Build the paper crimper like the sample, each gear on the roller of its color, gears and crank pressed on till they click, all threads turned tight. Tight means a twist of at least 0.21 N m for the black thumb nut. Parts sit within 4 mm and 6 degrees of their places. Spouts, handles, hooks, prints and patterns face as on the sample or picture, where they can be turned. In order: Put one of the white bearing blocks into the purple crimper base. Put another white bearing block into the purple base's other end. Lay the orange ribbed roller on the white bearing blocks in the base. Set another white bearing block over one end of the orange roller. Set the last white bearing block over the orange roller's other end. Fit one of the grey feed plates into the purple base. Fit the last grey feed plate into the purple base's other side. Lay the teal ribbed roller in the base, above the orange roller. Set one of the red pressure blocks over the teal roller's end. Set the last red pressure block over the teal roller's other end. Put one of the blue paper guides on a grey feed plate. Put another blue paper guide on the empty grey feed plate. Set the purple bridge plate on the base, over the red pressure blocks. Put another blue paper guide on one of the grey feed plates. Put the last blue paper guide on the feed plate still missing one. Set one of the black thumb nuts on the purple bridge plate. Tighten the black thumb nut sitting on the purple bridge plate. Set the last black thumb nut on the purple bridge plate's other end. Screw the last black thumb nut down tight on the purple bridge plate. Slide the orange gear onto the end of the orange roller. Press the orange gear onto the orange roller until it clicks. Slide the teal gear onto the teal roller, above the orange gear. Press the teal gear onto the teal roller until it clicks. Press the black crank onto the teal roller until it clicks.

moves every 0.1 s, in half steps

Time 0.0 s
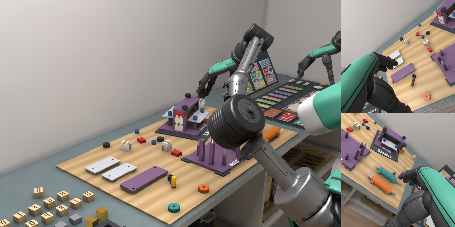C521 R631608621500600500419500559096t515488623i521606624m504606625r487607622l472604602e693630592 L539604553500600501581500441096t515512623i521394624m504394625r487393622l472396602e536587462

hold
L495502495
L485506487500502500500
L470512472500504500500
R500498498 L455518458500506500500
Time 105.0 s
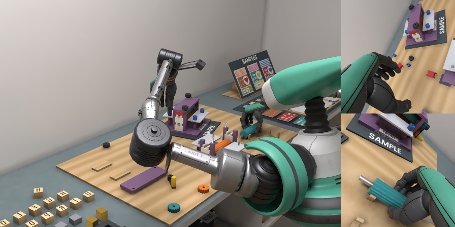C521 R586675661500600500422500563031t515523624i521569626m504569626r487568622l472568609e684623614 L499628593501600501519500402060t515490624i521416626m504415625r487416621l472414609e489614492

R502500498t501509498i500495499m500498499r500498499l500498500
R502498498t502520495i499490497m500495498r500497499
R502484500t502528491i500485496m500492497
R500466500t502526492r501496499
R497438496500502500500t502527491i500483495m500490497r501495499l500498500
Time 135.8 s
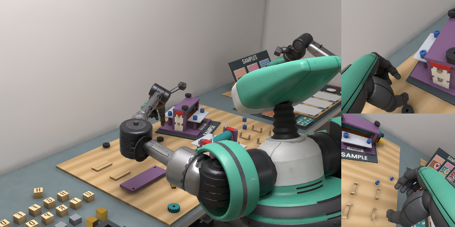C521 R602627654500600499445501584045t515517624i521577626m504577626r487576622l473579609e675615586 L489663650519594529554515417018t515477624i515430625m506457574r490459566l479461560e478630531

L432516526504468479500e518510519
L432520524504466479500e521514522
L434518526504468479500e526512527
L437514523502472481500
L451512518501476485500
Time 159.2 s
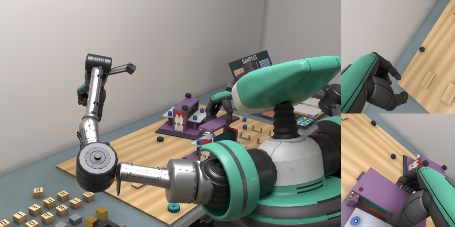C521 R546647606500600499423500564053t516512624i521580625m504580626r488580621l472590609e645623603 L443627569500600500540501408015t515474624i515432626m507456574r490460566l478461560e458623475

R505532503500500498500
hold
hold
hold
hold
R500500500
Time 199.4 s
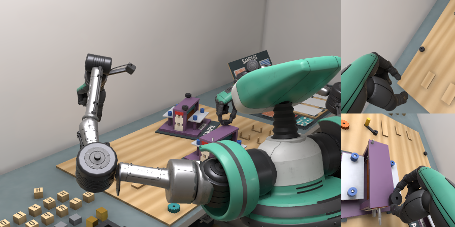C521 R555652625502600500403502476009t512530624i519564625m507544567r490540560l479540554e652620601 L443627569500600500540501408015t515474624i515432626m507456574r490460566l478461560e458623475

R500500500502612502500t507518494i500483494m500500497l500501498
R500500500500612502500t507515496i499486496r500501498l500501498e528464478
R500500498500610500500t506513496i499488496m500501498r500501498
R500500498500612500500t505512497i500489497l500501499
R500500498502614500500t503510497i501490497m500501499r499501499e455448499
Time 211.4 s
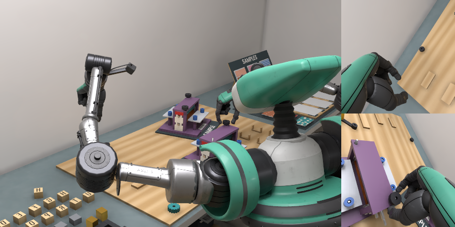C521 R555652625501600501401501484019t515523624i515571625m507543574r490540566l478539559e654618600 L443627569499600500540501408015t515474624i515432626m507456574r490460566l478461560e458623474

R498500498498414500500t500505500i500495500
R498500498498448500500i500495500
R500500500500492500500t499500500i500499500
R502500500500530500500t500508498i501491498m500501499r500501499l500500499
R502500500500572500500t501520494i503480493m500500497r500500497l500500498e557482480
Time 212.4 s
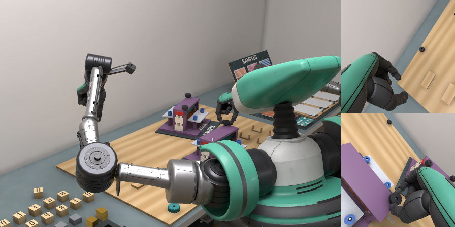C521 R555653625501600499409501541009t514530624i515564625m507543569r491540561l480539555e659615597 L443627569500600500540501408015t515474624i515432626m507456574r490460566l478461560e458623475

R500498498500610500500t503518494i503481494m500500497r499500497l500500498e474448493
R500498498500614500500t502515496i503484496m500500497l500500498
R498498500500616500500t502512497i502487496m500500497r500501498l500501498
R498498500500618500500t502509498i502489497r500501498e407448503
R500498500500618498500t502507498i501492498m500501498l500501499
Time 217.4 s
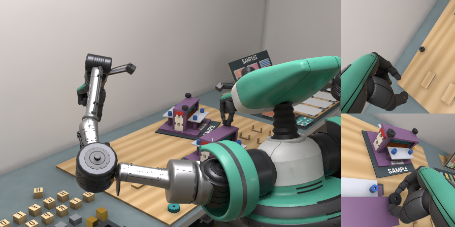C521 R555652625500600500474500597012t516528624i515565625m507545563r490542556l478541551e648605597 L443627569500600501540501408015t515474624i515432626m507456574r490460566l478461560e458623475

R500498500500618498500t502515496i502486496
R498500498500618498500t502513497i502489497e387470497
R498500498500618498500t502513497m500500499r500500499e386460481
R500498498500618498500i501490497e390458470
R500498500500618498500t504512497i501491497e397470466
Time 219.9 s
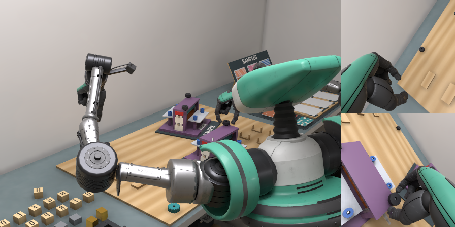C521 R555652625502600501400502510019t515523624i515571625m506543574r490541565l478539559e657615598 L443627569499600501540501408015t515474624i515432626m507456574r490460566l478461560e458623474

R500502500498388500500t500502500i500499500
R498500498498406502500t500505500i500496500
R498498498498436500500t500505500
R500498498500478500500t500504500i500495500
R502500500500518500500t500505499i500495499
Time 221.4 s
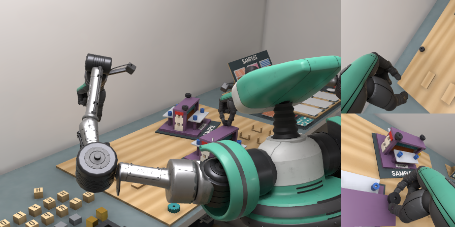C521 R556652625501600500460501592009t517529624i518564625m506544566r490540559l479540553e651604596 L443627569499600500540501408015t515474624i515432626m507456574r490460566l478461560e458623475

R496498499502616500500t504511497i498491497l500501498
R496498499500616500500t499508498i501495499m500501498r500501499e389460496
R496500501500602500500t499505499i500497499m500501500
R498498500500574498500t502501500i500499500m500500501r500500501l500500501
R500498500500534498500t503500500i500501500r500499501
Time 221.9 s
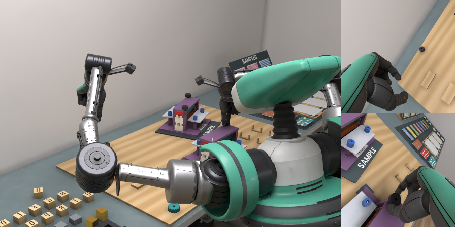C521 R555652625500600501546499589012t517527625i515565625m506544564r490541557l478541552e628596596 L443627569500600501540501408015t515474624i515432626m507456574r490460566l478461560e458623475

R500500500500494498500t503499500i500501500
R500500500500454500500t502499500i500502500e539502500
R500500498498416500500t502498500i500503500
R502500498498394500500t499495500i500505500m500500502r500500502l500500502e601528504
R502500500500386500500t497496500i500503500m500499505r500500504l500500503
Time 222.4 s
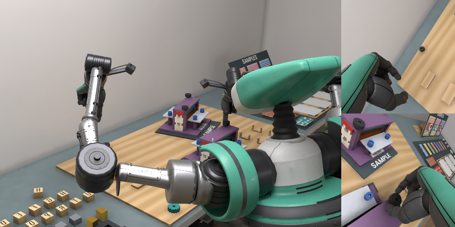C521 R555652625501600500502500600017t520524625i515569625m506544565r490540558l478541553e640599596 L443627569500600501540501408015t515474624i515432626m507456574r490460566l478461560e458623475

R502500500500384500500t496498500m500500506r500499504l500500503e598548498
R502500500500382500500m500500506r500498503l500500503
R500498498498386500500t498500500m500500505r500500502
R500498500498390502500m500500502r500501504l501499503e541544500
R500500500498392502500m500500502
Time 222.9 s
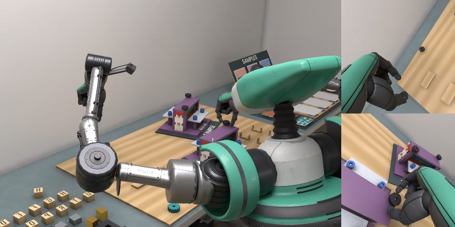C521 R555652625502600500417502556020t516522625i515571625m507543573r490540564l478540557e658611596 L443627569500600500540501408015t515474624i515432626m507456574r490460566l478461560e458623475

R500498502498394502500r500500502e498552519
R500500502498394500500r500500501
R500500502498390500500l500499501
R500500500498392502500t500504500i500497500e434518528
R500498498498416502500t500506500i500496500
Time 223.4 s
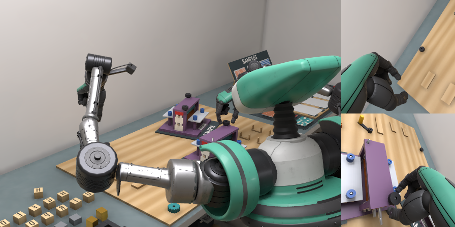C521 R555652625501600500406501465019t515523625i515570625m507543574r490540566l479539560e650620602 L443627569499600501540501408015t515474624i515432626m507456574r490460566l478461560e458623475

R500498498500446500500t500506500i500496500
R500498498500474500500t500502500i500499500
Rt500511497i501489497m500500499r500501498l500501499
R500500500500498500500t501522493i503478493m500500497r500500497l501500497
R500500500t503530488i505470488l501500497
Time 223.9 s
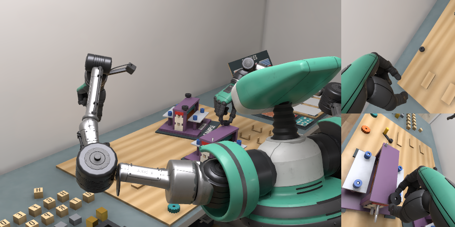C521 R555652625500600500418500443011t516529624i515566625m507543573r490540565l479539559e644621603 L443627569500600501540501408015t515474624i515432626m507456574r490460566l478461560e458623475

Rm500500497r500500497l501500497
R500498500500504500500t502528489i504473489m500500497r500500497l501500497
R500498498500512500500t502526491i503475491m500500497
R501498496500526500500t505523492i497477491m500500497r499500497l500500498
R503496495500550500500t514521493m500500497l500500498
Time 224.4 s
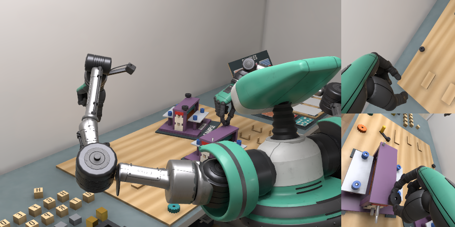C521 R555652624501600500413500450008t508530623i520563625m507543568r491540560l479539554e646621603 L443627569500600500540501408015t515474624i515432626m507456574r490460566l478461560e458624475

R500498502502570500500t514522492i499480492m500500497r500501497e553488481
R500498502500578500500t512522492i501480492m500500497l500501498
R500498500500580500500t508522492i502481493r500501498
R502498498500580502500t504522493m500501498e536478478
R500498498502580502500t502521493r499501499l500501499
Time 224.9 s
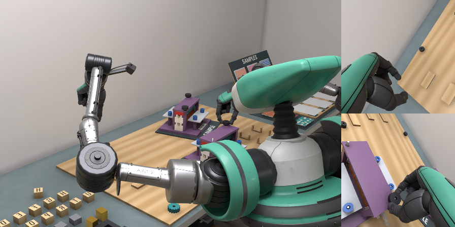C521 R555652625501600499401501513010t518530624i515565625m507543564r490541557l479540552e657618598 L443627569500600500540501408015t515474624i515432626m507456574r490460566l478461560e458623475

R499498496502580500500m500501499
R500498498500580500500m500501499r500501499l500501499
R500500498500580500500t503520493r500502499e485466495
R500498498500580500500
R498498498502580500500
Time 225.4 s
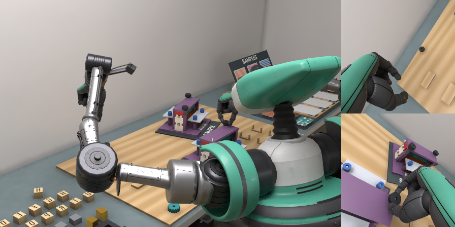C521 R555652625500600499433501574010t516530624i516565625m507545562r490543556l478541551e656610596 L443627569500600500540501408015t515474624i515432626m507456574r490460566l478461560e458623475

R498498500502580500500
R500498500502582498500e440460504
R500498500502582498500
R498498500502580498500e427464501
R498498500500580500500
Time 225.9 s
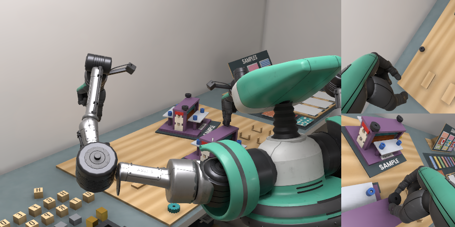C521 R555652625500600500497500600011t516529624i516565625m507545562r490543556l478541551e642602597 L443627569500600500540501408015t515474624i515432626m507456574r490460566l478461560e458623474

R500498500500580500500e424476497
R500498500500576498500
R500498500502558498500
R500498500502540498500e460490494
R502498500500530498500t509521494i502482494e471484490
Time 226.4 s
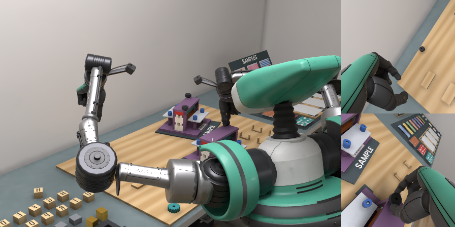C521 R555652625500600501550499587010t512530624i516564625m507545562r490543556l478541551e627598597 L443627569500600500540501408015t515474624i515432626m507456574r490460566l478461560e458623474

R502498500500528500500e473482487
R502498500500526500500
R500498500500526500500
R500498500500528500500t511521493e474490491
R500498500500528500500e473484487
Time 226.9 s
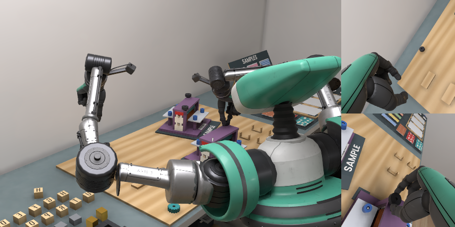C521 R555652625500600500569499573010t513530624i517564625m507545562r490543556l478541551e621596595 L443627569500600501540501408015t515474624i515432626m507456574r490460566l478461560e458623475

R500498500500528500500e473486487
R500498500500526500500
R500498500500526500500
R502498500500528500500t512521493i501482494
R502500500500528500500e476496493
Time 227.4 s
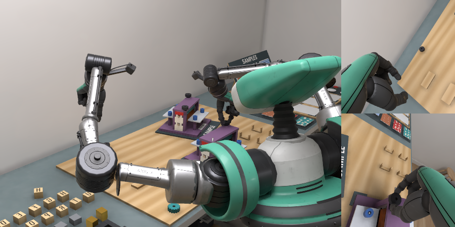C521 R555652625500600500584500555010t513529624i517564625m507545562r490543556l478541551e615595593 L443627569500600500540501408015t515474624i515432626m507456574r490460566l478461560e458623475

R500500500500528500500
R500498498500490500500e507504505
Rt513521492i502483494
R502498500
hold
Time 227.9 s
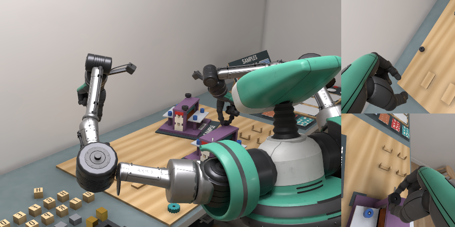C521 R555652625500600500583500555010t515529624i515564625m507545562r490543556l478541551e615595593 L443627569499600500540501408015t515474624i515432626m507456574r490460566l478461560e458623475

hold
R500498500500508500500
R500498502500514500500e486494493
R500498502500512500500
hold
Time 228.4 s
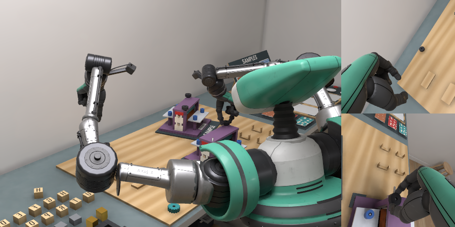C521 R555652625500600500586500550011t516529624i515565625m507545562r490543556l478541551e614594593 L443627569500600500540501408015t515474624i515432626m507456574r490460566l478461560e458623475

R500498500
hold
Rt508516495i502487496
R500498500500496500500t503505499i501496499
R502498500500490500500t500499500i500501500
R502498500500492500500t500499500
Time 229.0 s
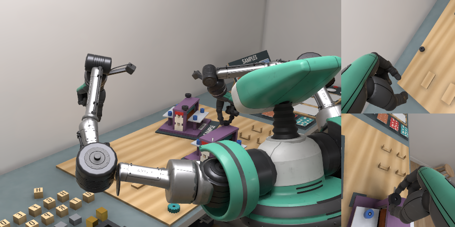C521 R555652625500600500584500554013t515527624i515566625m507545562r490543556l478541551e615594593 L443627569500600501540501408015t515474624i515432626m507456574r490460566l478461560e458623475

Rt500498500i499502500
Rt501498500i500502500
Rt501497500i500504500
Ri500502500 Lt500502500i500498500
R500488500t500497500m500499505r500499502l501498502 L500506508t500507500i500493500
R500472500i500501500m500498507r500498506l500498505 L500514520500502500500
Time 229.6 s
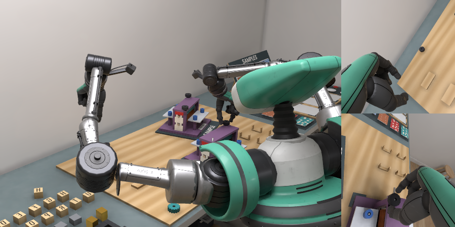C521 R555650625500600500584500554018t516523624i515569625m507544565r490542557l479540552e615594592 L443628570500600500539501408021t515478624i515428626m507456574r490460566l478461560e458623475

R500448500500496500500m500498508r500499504l500499504 L498530539500504500500
R500430502500490500500m500500506r500497504l500500503e509474482 L497542556500504500500
R500440502500478500500m499501505r500498504 L497554572500506500500
R503464504500468500500m500500502l500500502 L497562582500506500500
R503486505500462500500m500500502 L497566586500506500500
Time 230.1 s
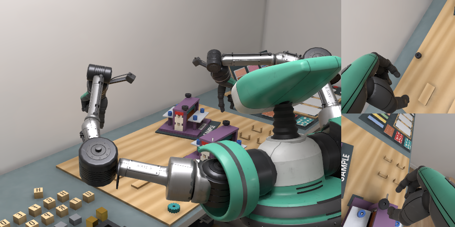C521 R555638625500600500573500568020t515522624i515571625m506543573r490539564l478540557e618589590 L442641587500600500535500406025t515481624i515425626m507456574r490460566l478461560e458625485

R501490506500460500500r500501502l500500502 L498566588500506502500
R501490506500460502500 L496564589502506502500
R501488504500460502500l501500502 L495564587502506500500e514510567
R503490504500460500500 L495566587502508500500
R503490505500460500500e536498499 L495564587502508502500
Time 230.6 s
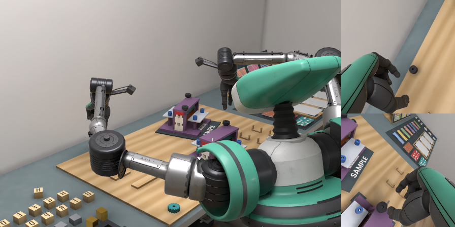C521 R555636627500600500545500589020t515522624i515571625m507543574r490540566l479539559e627589590 L441657609500600500529499404025t515481624i515425626m507456574r490460566l478461560e461628503

R501492506500460500500 L497562582500506502500
R501490506500460500500 L497554574500504502500
R503490504500460500500 L498540558502504502500
R503490505500460500500 L498528539
R503490505500460502500 L498512519
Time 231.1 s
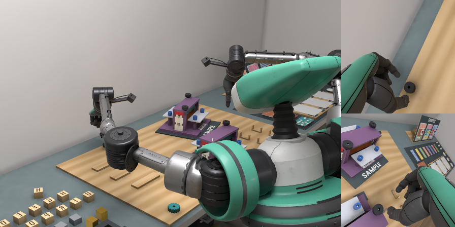C521 R556634629500600500511500599020t515522624i515571625m507543574r490540566l479540559e637591591 L441669624500600500525500403025t515481624i515425626m507456574r490460566l478461560e469632520

R501490504500460502500 L499504506
R503490504500460500500e535528513 L500500500500500500500
R503490505500460500500
R504490507500460500500
R501490506500460500500
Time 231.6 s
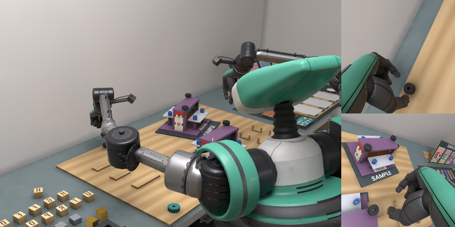C521 R556631630500600500475500597020t515522624i515571625m507543574r490540566l479540559e646596593 L441669624500600500525500403025t515481624i515425626m507456574r490460566l478461560e469632521

R501490504500460500500
R503490505500462502500
R503490505500462502500
R503492505500460500500
R501490506500460500500 L500498500
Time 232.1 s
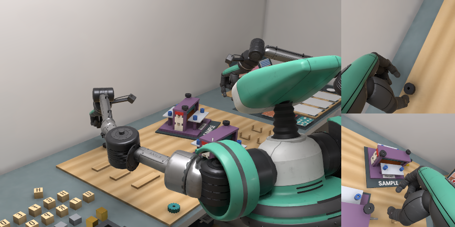C521 R557629631500600500443500582020t515522624i515571625m507543574r490540566l479540559e651602594 L441669624500600500525500403025t515481624i515425626m507456574r490460566l478461560e469632521

R501490506500460500500e515514501
R503490504500462500500e512510500
R503492504500466500500
R501494504500474500500
R500496502500482500500
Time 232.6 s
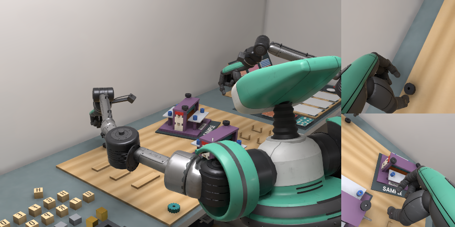C521 R557627633500600500422500563020t515522624i515571625m507543574r490540566l479540559e654605595 L441669625500600500525500403025t515481624i515425626m507456574r490460566l478461560e469632521

R500498500500490500500
R502498500
hold
hold
L500508500
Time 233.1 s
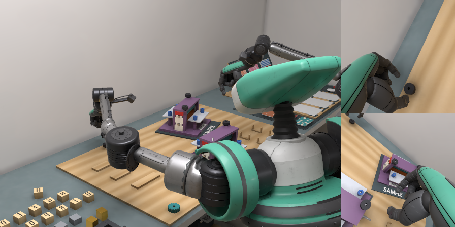C521 R557627633500600500420500560020t515522624i515571625m507543574r490540566l479540559e654605595 L440669624500600500525500403025t515481624i515425626m507456574r490460566l478461560e469632521

L500520500
L500534500
L500540500t500497500i499503500
L500538498t500495500i499505500
L500526500t500495500i500505500
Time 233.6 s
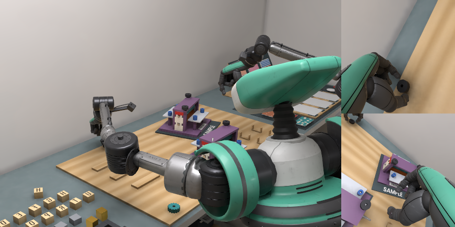C521 R557627633500600500420500560020t515522624i515571625m507543574r490540566l479540559e654605595 L440678624500600500526500403020t515478624i515428626m507457574r490460566l478461560e469636520

L502514500t500496500i500506500
Lt500496500i500506500
Lt500496500i500506500
Lt500496500i501506500
Lt500496500i501506500
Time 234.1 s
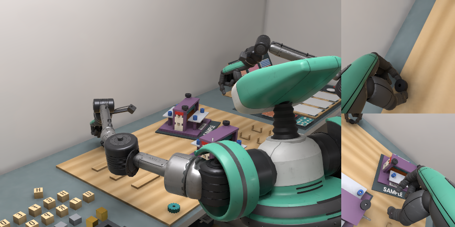C521 R557627633500600500420500560020t515522624i515571625m507543574r490540566l479540559e654605595 L441679625500600500525500403012t515473625i515435626m507457574r490460566l478461560e469637520

Lt500497499i500505498r500500499
Lt501491497i501510496m500500498r500500497l501500498
Lt501484495i502515494m500500497
L500496500m500500497r500500497l501500497
L500484500i502514496m500500497r500500497
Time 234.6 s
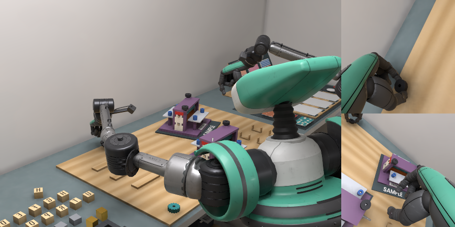C521 R557627633500600500420500560020t515522624i515571625m507543574r490540566l479540559e654605595 L440679625500600500525500403011t515473624i515437625m507456571r490460563l479461557e469637520

L502468500t502485496m500500497l501500497e500480498
L511448496m500500497r500500497
L523436491m500500497l500500498
L549440482m500500497r500499497l500500498
L574454472500498500500
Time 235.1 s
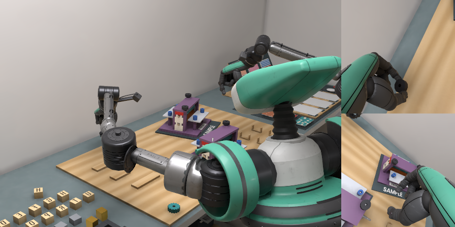C521 R557627633500600500420500560020t515522624i515571625m507543574r490540566l479540559e654605595 L448666622500600500526500403011t515472624i515437625m507456566r490460559l479461553e467631517

L591466465500496500500m500500497r500499498l500499498
L597470464
L601472463500498500500m500499498r500499498e487482468
L603470464500496498500
L603470464r500499499l500499499
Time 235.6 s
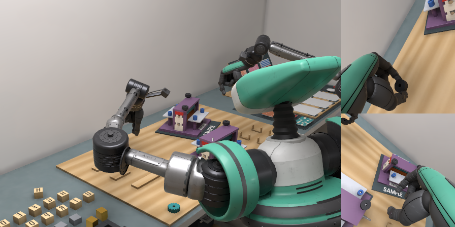C521 R557627633500600500420500560020t515522624i515571625m507543574r490540566l479540559e654605595 L470659614499600501528501404011t515472624i515437625m507455563r490459557l479460552e463628508

L603470464
L601470465498498500500
L601470465498496500500r499499499l500499500
R500498500 L603470464e508474511
L603470462500498498500e511472514
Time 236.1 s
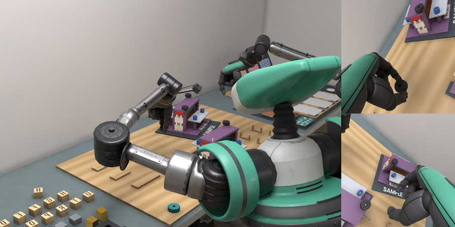C521 R557627633500600500420500560020t515522624i515571625m507543574r490540566l479540559e654605595 L498651604499600501531501405011t515472624i515437625m507455563r490457556l478458551e463623508

L601470463500496498500e515472521
L601470465e518474529
L601470465e523468532
L601468465500498500500e528464535
L597472466500496500500
